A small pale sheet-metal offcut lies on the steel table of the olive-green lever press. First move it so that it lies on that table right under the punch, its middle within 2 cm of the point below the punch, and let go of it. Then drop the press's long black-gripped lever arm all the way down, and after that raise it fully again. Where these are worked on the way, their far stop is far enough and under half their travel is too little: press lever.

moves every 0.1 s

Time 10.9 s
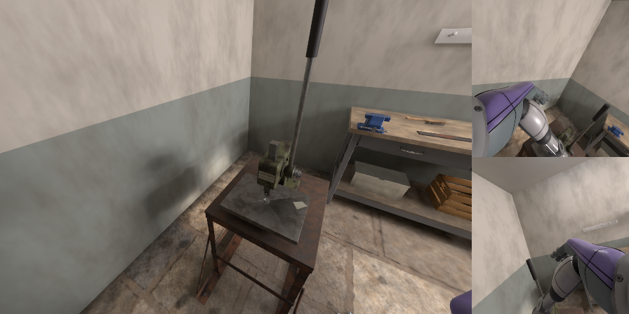C534 R559460288452550572563463568096t515488623i521606624m504606625r487607622e616502230 L473460299569557544553502415096t515512623i521394624m504394625r487393622e400487249

Rt504500500m500499500r500499500
Rt522514500m500485501r500490501
Rt522523501m500481501r499481503
Rt517539501m499484502r497480502
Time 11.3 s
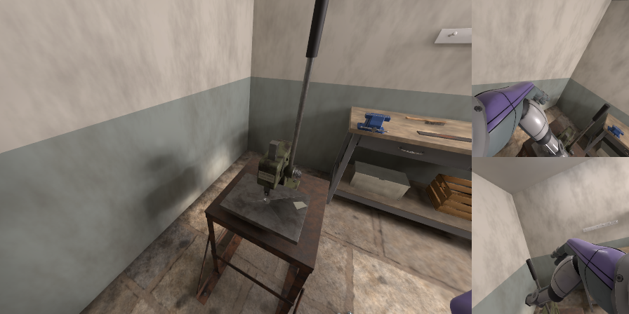C534 R559460288452550572563463568079t535504624i521606624m504591626r487593624e616502230 L473460299569557544553502415096t515512623i521394624m504394625r487393622e400487249

Rt509534499m499481498r497480501
Rt506527498m500481497r499481499
Rt507514497m501482496r501481497
Rt508506498m501483494r502482496
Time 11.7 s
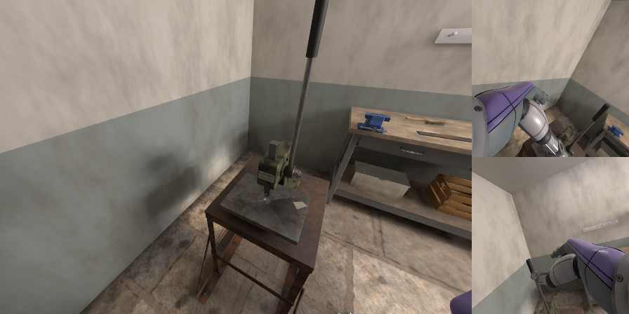C534 R559460288452550572563463568039t543535623i521606624m504572624r485572623e616502230 L473460299569557544553502415096t515512623i521394624m504394625r487393622e400487249

Rt509502498m501483493r502483494
Rt510501497m501484492r502483493
Rt510501496m501485491r502484492
Rt510501496m500486490r503485491
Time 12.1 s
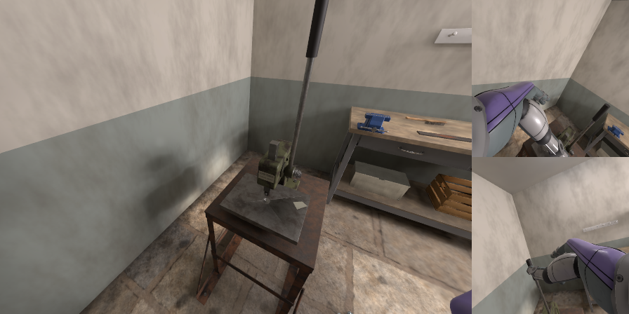C534 R559460288452550572563463568025t556537619i521606624m505549613r488548614e616502230 L473460299569557544553502415096t515512623i521394624m504394625r487393622e400487249

Rt510501496m500487489r503486490
Rt510502495m500488488r502487489
R501503503t510502495m500489488r501488488
R503509508499500498500t509502494m500491487r502489487
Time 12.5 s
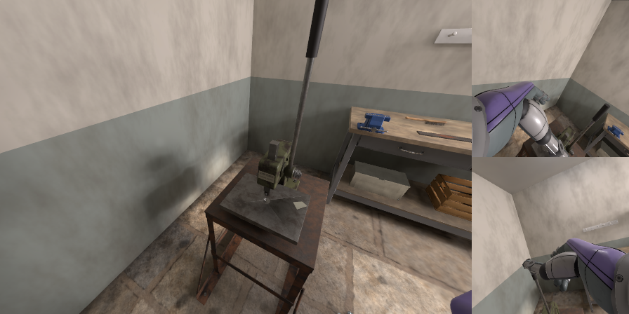C534 R559460288452550572563463568016t567539614i521606624m505535600r491533601e617503230 L473460299569557544553502415096t515512623i521394624m504394625r487393622e400487250

R507518517498500496500t509502494m500492486r501491487
R511527525498499495500t508502494m501495488r501493488
R513534531497499494500t506502496m501498491r500496490
R515537534497499494500t505502496m500500493r500499492
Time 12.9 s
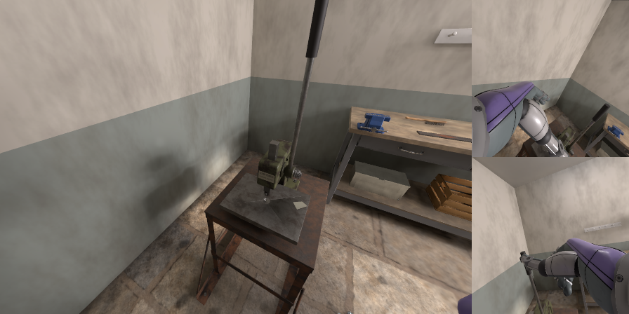C534 R565474300456557569559461570010t578542606i521606624m506528583r492523585e620512241 L473460299569557544553502415096t515512623i521394624m504394625r487393622e399487249

R516536533497500494500t506502495m500501494r500500494
R516536533497500493500t507502494m500502495r500501495
R516536533497499493500t507503493m500502495r500501495
R516536534496499493500t506504493m500503495r500502495e483548553
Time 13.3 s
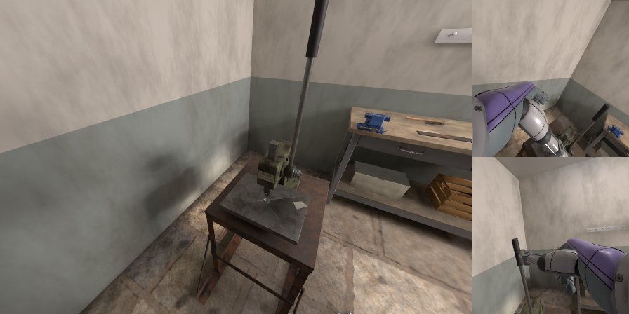C534 R572490315460563566554458573008t587545599i521606624m506530576r492524577e619531266 L473460299569557545553502415096t515512623i521394624m504394625r487393622e399487250

R517538534496500493500t506505492m500503495r500502495e485547531
R518538531497500493500t505505492m500503495r500502495e489545511
R518540529497500493500t505505492m500503496r500502495e492544499
R516540527497500493500t505504492m500503496r500503495e495539489
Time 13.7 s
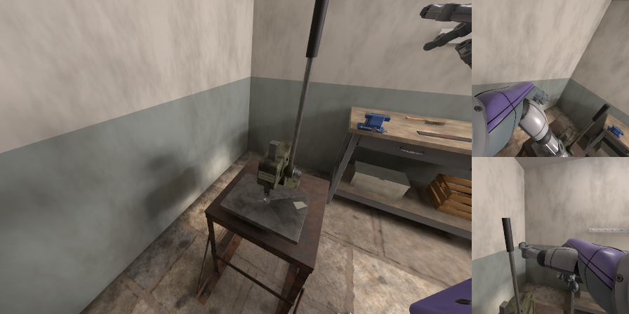C534 R580507328466570562549457576004t593551589i521606624m506534570r492527571e613552274 L473460299569557545553502415096t515512623i521394624m504394625r487393622e400487249

R514543526497500494500t504504492m500503496r500503496e493539487
R512545525497500494500t504504492m500504496r499503496e489540490
R508546522497500494500t504504492m500504497r499503496e485539491
R505546520497500494500t503504492m500503497r499503496
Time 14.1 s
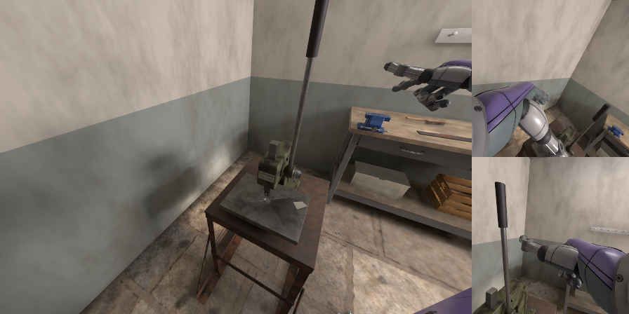C534 R584525337471575559545456578002t598555580i521606624m506538566r491530566e609569269 L473460299569557544553502415096t515512623i521394624m504394625r487393622e400487249

R504548519498500493500t503504491m500502498r500503496
R502550517497499493500t503504491r500504496
R499549515497499494500t503504492r500504497
R498550515497500494500t502505492r499504497
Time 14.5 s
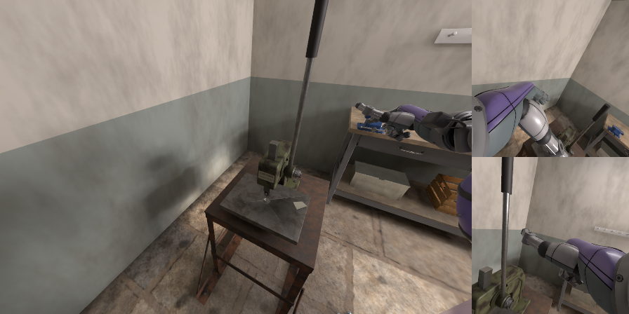C534 R585547345478580555540455580000t602560569i521606624m506540564r491535561e601584262 L473460299569557544553502415096t515512623i521394624m504394625r487393622e399487249

R497550514498500495500t501504493
R496550513498499495500t501503495
R495550513497499494500
R495552513497499494500
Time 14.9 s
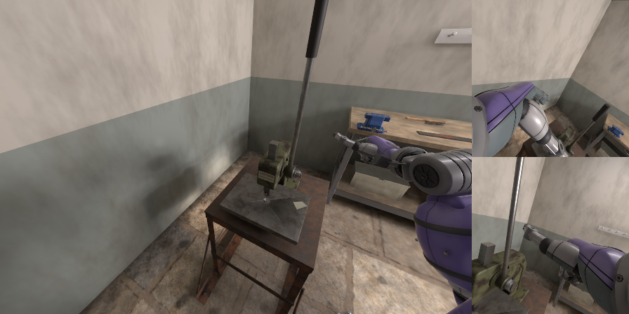C534 R584570351485584552535455582000t603564562i521606624m506540564r490537559e594593254 L473460299569557544553502415096t515512623i521394624m504394625r487393622e399487250

R494551512498500495500
R493550511498500495500t500499500
R493550511498499494500
R493551511498499494500
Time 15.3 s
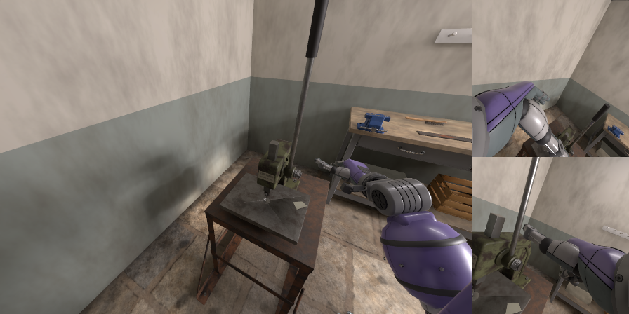C534 R581595357493587548530456584000t604564562i521606624m506540564r490537559e587599248 L473460299569557545553502415096t515512623i521394624m504394625r487393622e399487250

R492550511498499495500
R492551511497499495500t500501500
R491551511497500495500t499501500
R491551510498500495500
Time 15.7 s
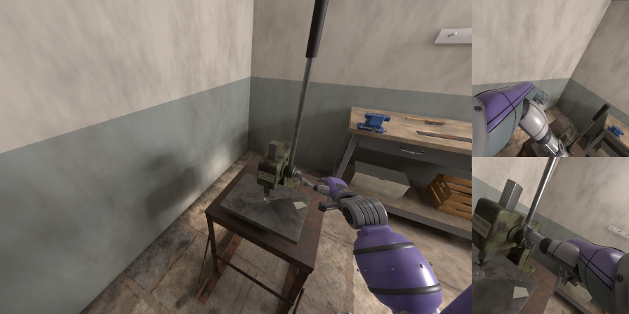C534 R578615361498589545526457586000t603564562i521606624m506540564r490537559e580604246 L473460299569557545553502415096t515512623i521394624m504394625r487393622e399487250

R490551510498499495500
R491550510498499495500t499501500
R491548510498500495500
R491547510498500495500t499501500
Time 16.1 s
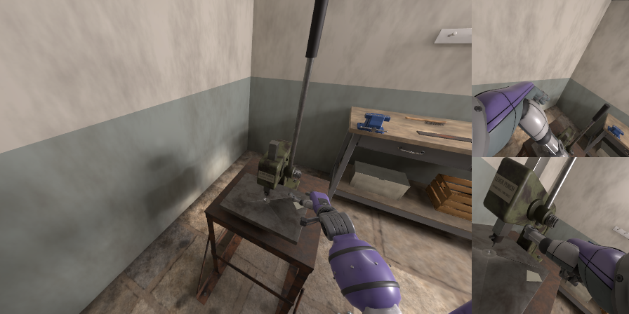C534 R574640366506591541522458588000t602565562i521606624m506540564r490537559e570607249 L473460299569557545553502415096t515512623i521394624m504394625r487393622e399487250

R492537508498499496500
R495525505499499497500
R498514502
hold
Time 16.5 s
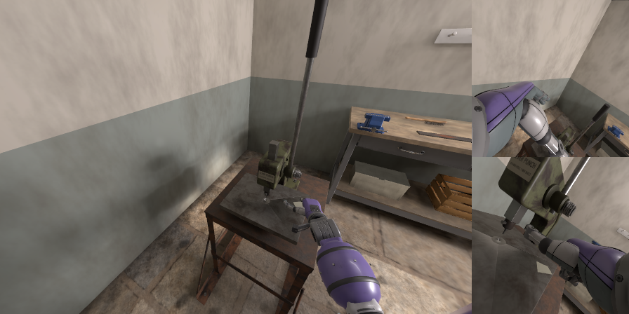C534 R572650368509591540519459589000t601566562i521606624m506540564r490537559e565609252 L473460299569557545553502415096t515512623i521394624m504394625r487393622e399487250

R500500500
R500500500
hold
R501503502
R501508504
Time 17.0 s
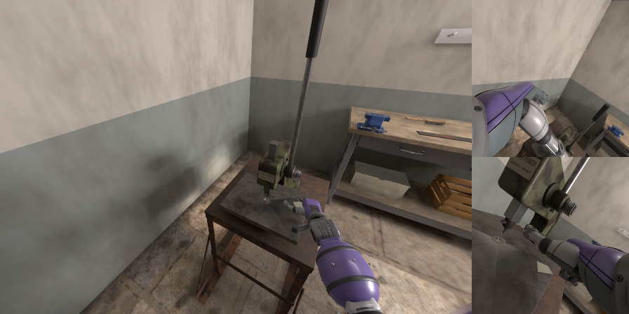C534 R572651369509591540519459589000t601566562i521606624m506540564r490537559e565609253 L473460299569557544553502415096t515512623i521394624m504394625r487393622e399487250

R502516507
R502523510500501500500
R502525510
R501522507
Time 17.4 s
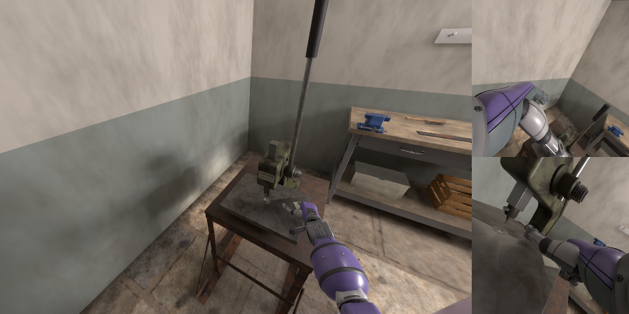C534 R573661372509591540520459589000t601566562i521606624m506540564r490537559e561608258 L473460299569557544553502415096t515512623i521394624m504394625r487393622e399487249

R501519504
R501517503
R499513502
R495511501499499500500
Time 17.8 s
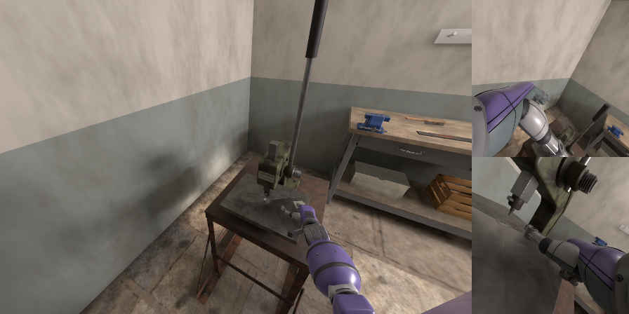C534 R573667374509591541520458588000t601566562i520610622m506540564r490537559e559607263 L473460299569557545553502415096t515512623i521394624m504394625r487393622e400487250

R488509501498497500500i500494502
R479507503498495500500i502488504
R472506504498494500500i503485505
R468506504498494500500
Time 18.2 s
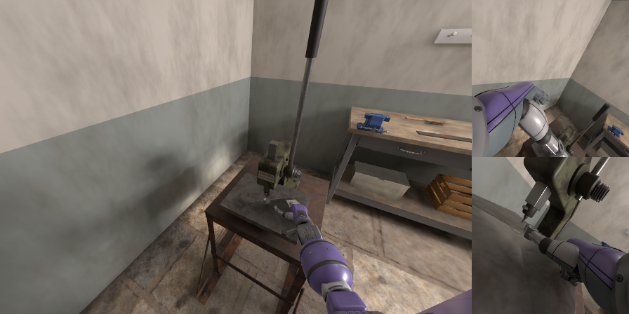C534 R564667376507590543514457589000t601566562i520611622m506540564r490537559e556607265 L473460299569557544553502415096t515512623i521394624m504394625r487393622e399487250

R466506504497493500500i503486505
R465507505497492500500
R466507505497492500500
R466507505497493500500
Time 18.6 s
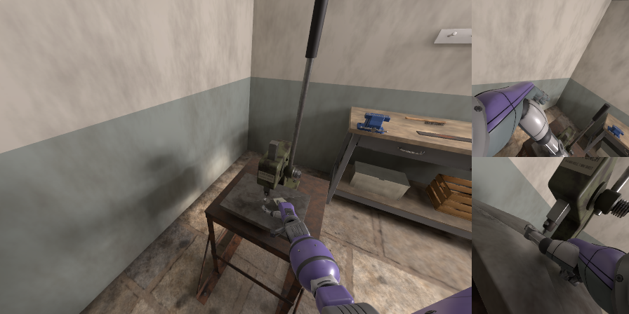C534 R550667379502590544505456590000t601566562i520611622m506540564r490537559e553607267 L473460299569557544553502415096t515512623i521394624m504394625r487393622e399487250

R467507504497493500500
R470507503496493500500
R476506502496495500500
R483505501497496500500
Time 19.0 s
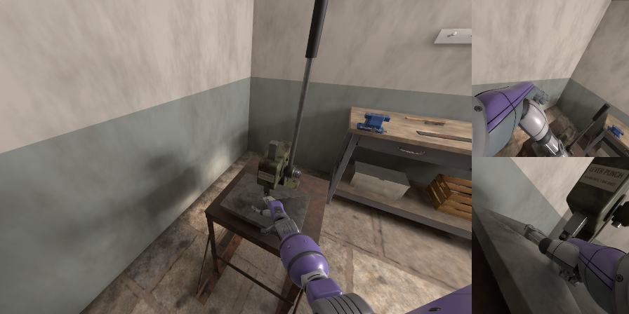C534 R539667381499590544498456590000t601566562i520610622m506540564r490537559e549606270 L473460299569557544553502415096t515512623i521394624m504394625r487393622e399487250

R489502500
R495497499
R499491495i501489504
R500485490i501490503
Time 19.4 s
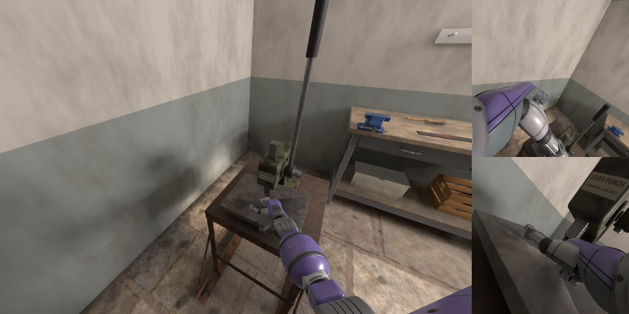C534 R537664379498591542497458591000t601566562i522600626m506540564r490537559e550606269 L473460299569557544553502415096t515512623i521394624m504394625r487393622e400487249

R501479483e519506478
R501474476e521507472
R501472471e518506468
R501471471e515504469
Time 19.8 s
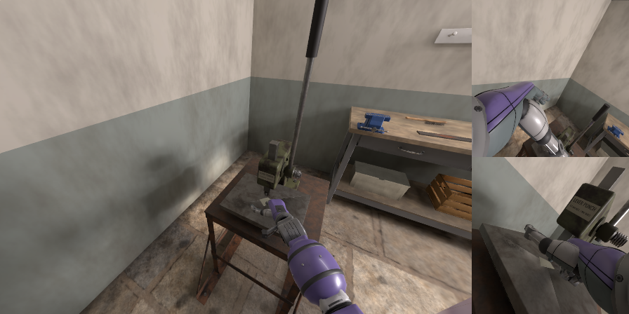C534 R537652369498591542496458591000t601566562i523594628m506540564r490537559e558609257 L473460299569557544553502415096t515512623i521394624m504394625r487393622e400487250

R501476476e512502475
R501483482e508501483
R501490490e504501491
Re502500497
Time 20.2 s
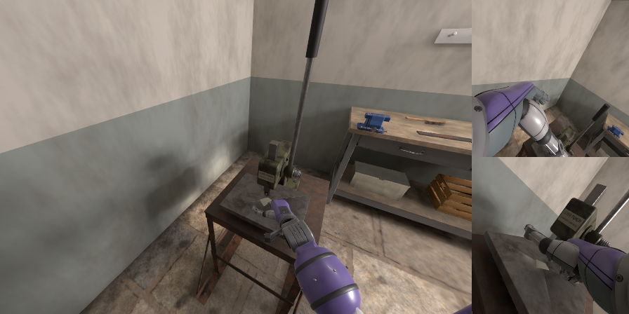C534 R538645362498591542497458591000t601566562i523594628m506540564r490537559e562610248 L473460299569557544553502415096t515512623i521394624m504394625r487393622e400487250

hold
hold
hold
hold
R502494495500499503500t499489513i498507498m500500522r500498520
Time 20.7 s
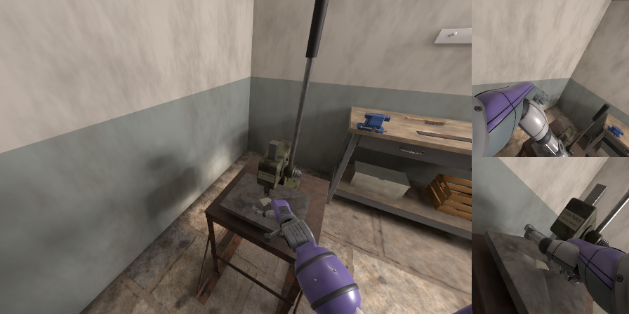C534 R538645362498591541497458591000t601566562i523594628m506540564r490537559e562610248 L473460299569557544553502415096t515512623i521394624m504394625r487393622e400487249

R505487490500499506500t490471534i498502498m499531557r498524555
R509478483500498510500t469457548i499498498m498549558r498553559
R512468479501498514500t442454547
R515461478501498517500t423463530i500498498
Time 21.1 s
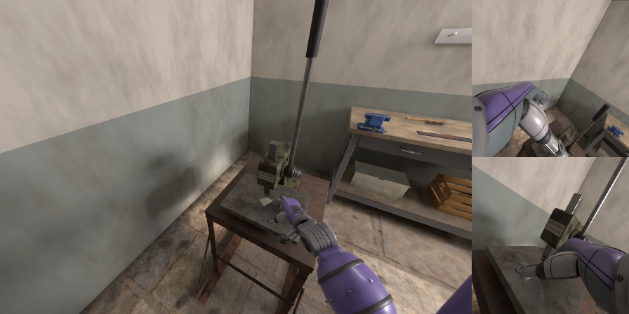C534 R541633354481589542502457590056t561517618i521592626m504584625r488584622e573607242 L473460299569557544553502415096t515512623i521394624m504394625r487393622e399487250

R516459480501497518500
R516457483501497519500t468490502i500497500
R516455486501497519500t490499500i500496500
R516454491501497518500t498499500
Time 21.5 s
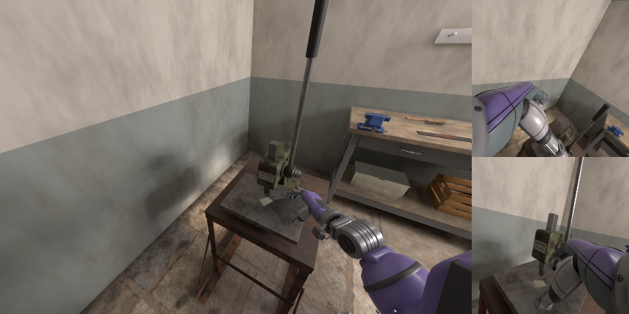C534 R547616347458580542509457590071t516503625i521590626m504588626r488589622e590598235 L473460299569557544553502415096t515512623i521394624m504394625r487393622e399487250

R516453494501497518500t499502500
R516453498501497519500
R516453502501497519500
R514454505500497518500t500503500i500497500m500499500e525471506
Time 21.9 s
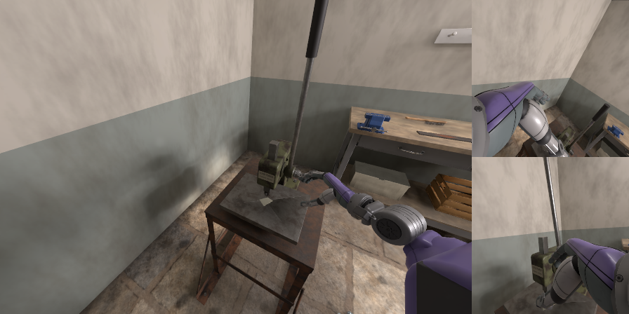C534 R553594346436565541516459590068t515505625i521588626m504588626r488589622e606584235 L473460299569557544553502415096t515512623i521394624m504394625r487393622e399487250

R513454508500497518500t500500499i500500499m500501500e521473508
R512453510501498519500t500503500i500498500m500499500e517476509
R512454512501498519500t500499500i500502500m500501500e508488511
R511455514501497518500e500500515
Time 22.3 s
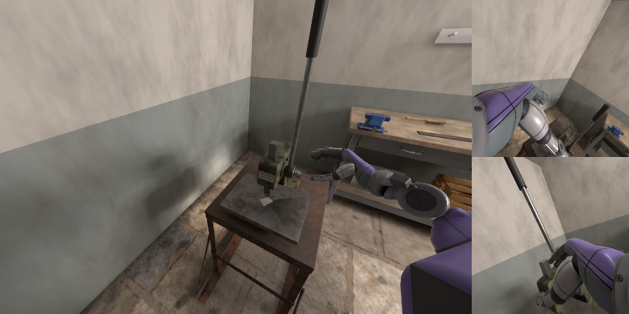C534 R559570351417541538524465590066t515506625i521587625m504588626r488589622e612574239 L473460299569557544553502415096t515512623i521394624m504394625r487393622e400487250

R509454515501497518500t500499500
R507454517501498519500
R506454518501498519500
R505455519501497518500
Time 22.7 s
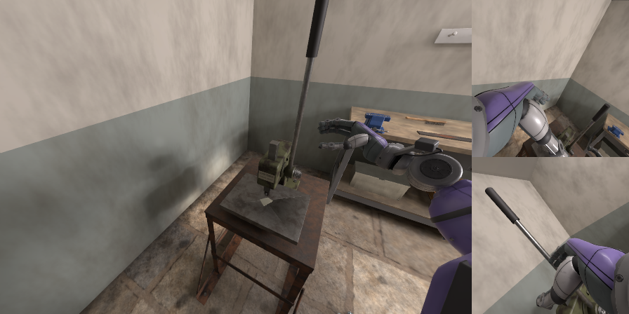C534 R561551357409519536529470591068t515506625i521588625m504588626r488589622e611575249 L473460299569557545553502415096t515512623i521394624m504394625r487393622e400487249

R504455519501497518500
R502455520501498519500
R501455521501498519500e497490528
R499454521501498518500e497487529
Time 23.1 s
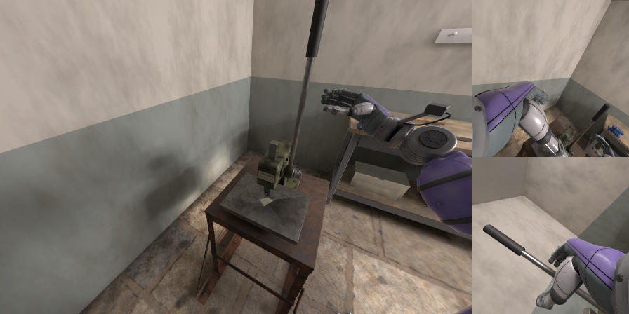C534 R562527367406489531533478592068t515506625i521588625m504588626r488589622e609573262 L473460299569557545553502415096t515512623i521394624m504394625r487393622e400487250

R498455520501498518500e495488529
R496458520501498518500e493488528
R495460518501498516500e493488526
R496470513501499512500
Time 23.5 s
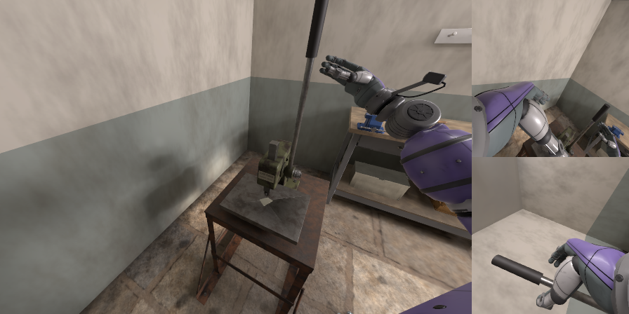C534 R561510375410467527534484593068t515506625i521588625m504588626r488589622e607567275 L473460299569557545553502415096t515512623i521394624m504394625r487393622e400487249

R497483508500500508500
R499489504
hold
hold
hold
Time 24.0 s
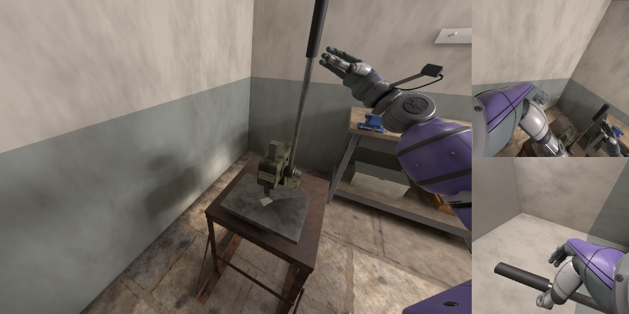C534 R560504377412461527535486593068t515506625i521588625m504588626r488589622e606565278 L473460299569557544553502415096t515512623i521394624m504394625r487393622e400487249

R495498501t500501500i500497500m500497500r500497500
R489495503t500504500i500495500m500495500r500495500
R482492505
R476489507i500495500m500495500r500495500
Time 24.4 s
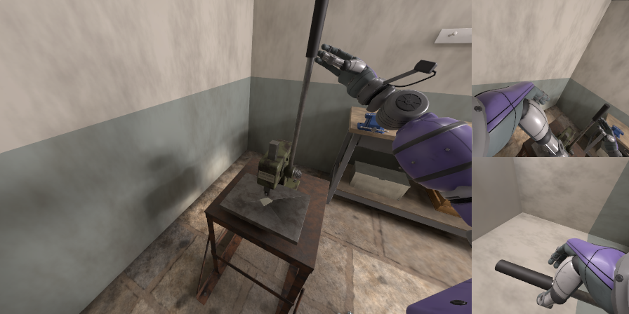C534 R556502378412461527534486593061t515508625i521584625m504584626r488585622e606562280 L473460299569557544553502415096t515512623i521394624m504394625r487393622e400487249

R476489507t500503500i500495500m500495500r500495500
R481492505t500504500i500495500m500495500r500495500
R490496503i500495500m500494500r500495500
R496498501t500504500i500495500m500494500r500495500
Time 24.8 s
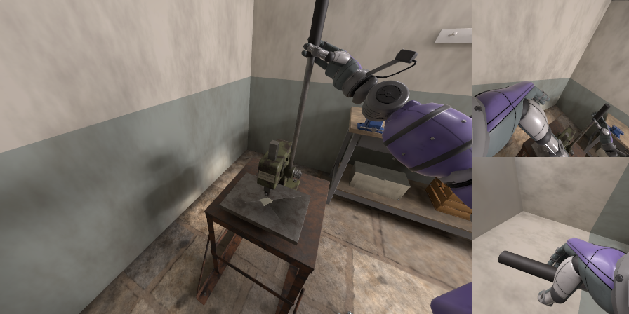C534 R548499380412461527534486593052t515512625i521579625m504579626r488580622e607554284 L473460299569557544553502415096t515512623i521394624m504394625r487393622e400487249

R498499501t500504500i500495500m500494500r500495500
R498499501t500504500i500495500m500494500r500495500
R498499501t500505500i500495500m500494500r500495500
Rt500505500i500495500m500494500r500495500
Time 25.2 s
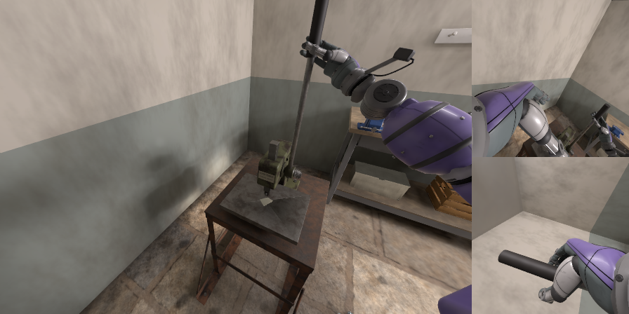C534 R547498381412461527535486593040t515517625i521572625m504571626r488573622e607553284 L473460299569557544553502415096t515512623i521394624m504394625r487393622e400487249

R499499500t500505500i500495500m500494500r499495500
R498499499t500505500i500495500m500494500r499495500
R496500496501500500500t500506500i500495500m500494500r500495500
R493502492503500499500t500506500i500495500m500494500r500495500
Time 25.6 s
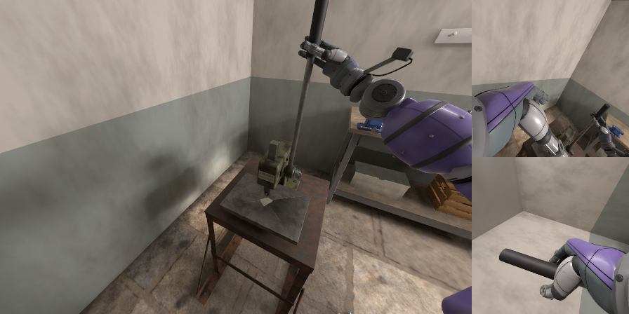C534 R546498381412461527535486593029t515522625i521567626m504564626r487567622e607552284 L473460299569557544553502415096t515512623i521394624m504394625r487393622e400487249

R487504480505500497500t500506500i500497500m500494500r500495500
R480507468508500495500t500506499i500498499m500494499r500495500
R475511458510500494500t500506499i500497499m500494499r500495500
R473514455511500494500t500505500m500494500r500495500
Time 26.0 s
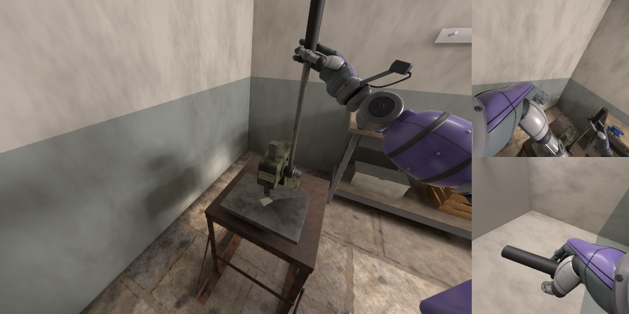C534 R538501368410464523534474590018t515530624i521569626m504557625r487560622e611553278 L473460299569557544553502415096t515512623i521394624m504394625r487393622e399487249

R473517455512500493500i500497500m500499500r500495500e506510483
R474519457512499493500t500503500r500494500e504512485
R475522458512499493500t500505500r500494500
R475524459512499494500t500505500i500498499
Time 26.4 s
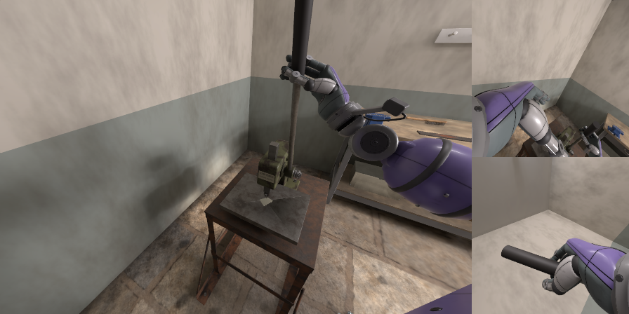C534 R528509351407469518531457585014t515534624i521569626m504556626r487555622e614556270 L473460299569557544553502415096t515512623i521394624m504394625r487393622e399487249

R476527460511499494500t500504500r500500499
R476529460511500493500t500505500
R477531462512500493500t500505500
R479534463512499493500i500499500
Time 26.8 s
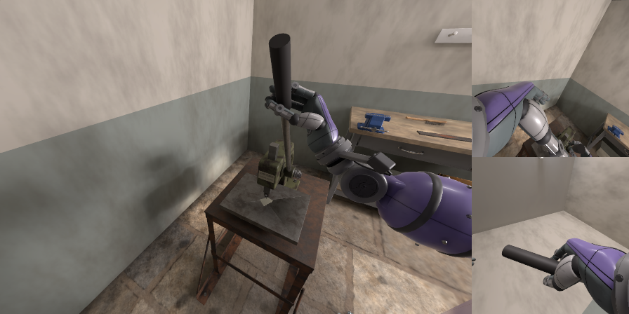C534 R516523332404477513525438575007t515540625i521569626m504556626r487554621e614561265 L473460299569557544553502415096t515512623i521394624m504394625r487393622e400487249

R480536465511499493500t500504498i499496499m500497499r501501500e499509492
R481537467511500493500t502516493i499488497m501493497r501500500e498511492
R482539469512500493500t504529483i499479493m501489494r501498499e496513493
R483541471512499493500t505531481i499478492m501489494r500495498
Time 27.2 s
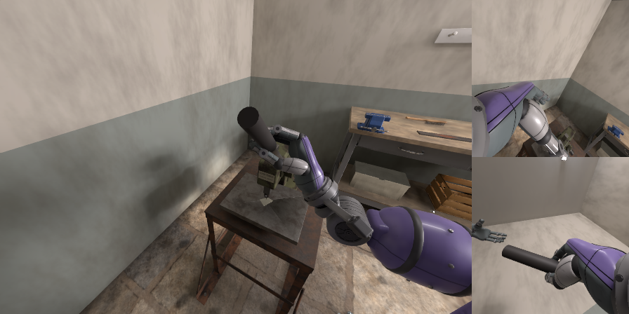C534 R507540317402485510518424563000t516548622i521566625m504554624r488555621e613567262 L473460299569557544553502415096t515512623i521394624m504394625r487393622e400487249

R485543473511499493500t505530481i499478492m501489495
R486545474511500493500t505529481i500477492m501489495
R488547475512500493500r501500500
R489547477512500493500
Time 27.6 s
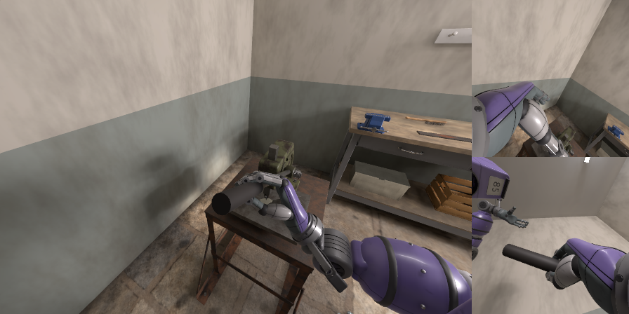C534 R500560306400494507509413549000t516550620i521564624m505552624r488552620e609575259 L473460299569557544553502415096t515512623i521394624m504394625r487393622e400487249

R491547479511500493500
R492546481511500493500t504527482r500498499
R494541484510500494500r500496498
R496535487509500495500
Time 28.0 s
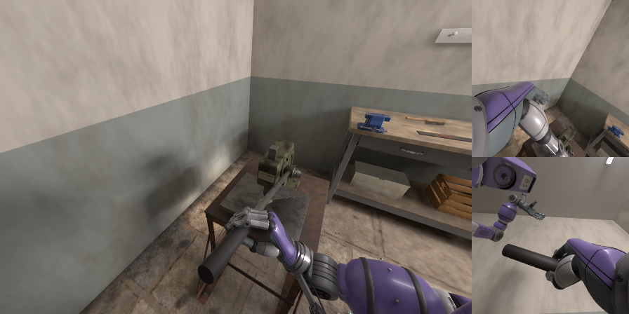C534 R496580299400502507501406535000t517550620i522564624m505552624r488552620e605581257 L473460299569557544553502415096t515512623i521394624m504394625r487393622e400487249

R497527490507500496500r500498499
R498520492505500497500
R499513494504501498500
R500508495503501498500
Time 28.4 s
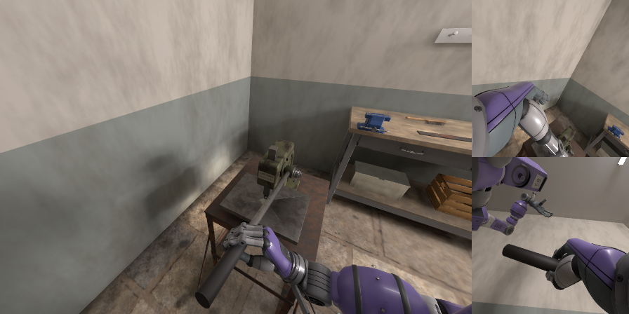C534 R495589297400505507497404529000t516551620i522564624m505552624r488551619e602584257 L473460299569557544553502415096t515512623i521394624m504394625r487393622e399487249

R501505495
hold
Rt504528481i498478492m500490495r500500501
hold
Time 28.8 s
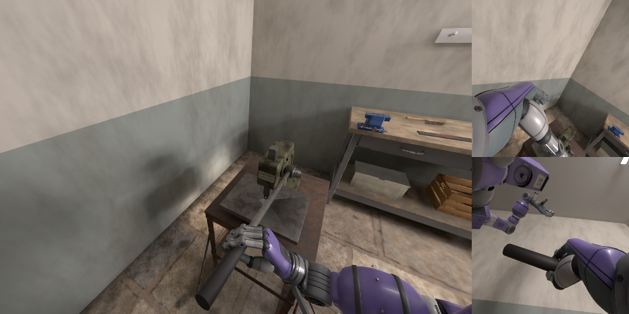C534 R495590297400507507495404527000t516551619i521565624m505552624r488551619e603584257 L473460299569557544553502415096t515512623i521394624m504394625r487393622e399487249

R501501496
R502495498499501501500r500501500
R503486500497501502500
R506472504494501504500
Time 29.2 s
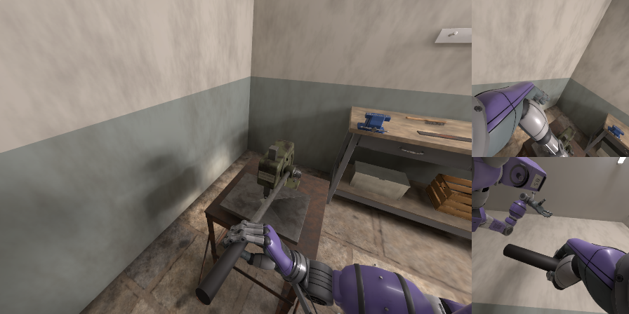C534 R495586298400505506497405531000t515551619i520564623m504552624r488553620e603583257 L473460299569557544553502415096t515512623i521394624m504394625r487393622e400487249

R508460508492501506500r501497499
R510454512490501506500
R511452515489501507500e512482504
R513453517489501507500e511482505
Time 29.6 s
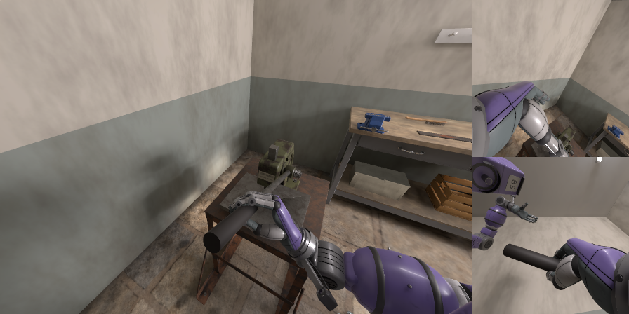C534 R499565304400497506506411545000t516551619i520564623m504552624r488552620e608577259 L473460299569557544553502415096t515512623i521394624m504394625r487393622e400487249

R514453519489501507500
R516454521489501507500
R517455523489501507500
R518458525489502507500
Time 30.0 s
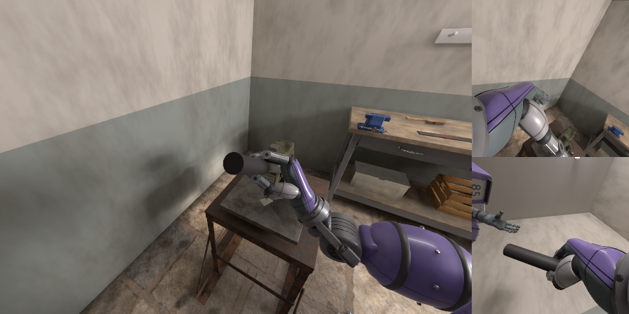C534 R505546314401489507513420559000t516551619i520564623m504552623r488552620e612569261 L473460299569557544553502415096t515512623i521394624m504394625r487393622e400487249

R519458527489502508500
R521460529489501508500
R522461531489501508500
R523463533488501507500e504485507
